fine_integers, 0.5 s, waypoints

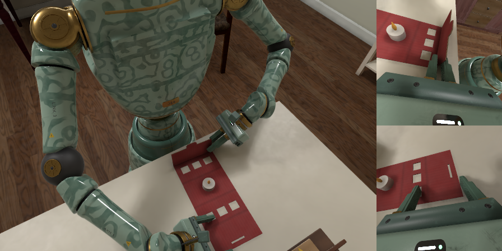R 565 -56 815, 3 82 -58, 100 -4 0, 89. L 312 60 828, -3 -82 -58, -100 3 1, 11. Base. Camera 721 -227 1594, -54 27 -80, 46 89 0
56527,-5618,81509,-16803,-16198,-8715,8911,31176,6033,82754,16216,-16587,8265,1060,0,0,0

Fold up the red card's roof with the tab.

56305,-5470,81066,-16760,-16330,-8662,8329,31126,6023,82490,16222,-16593,8261,0,6,-4,1
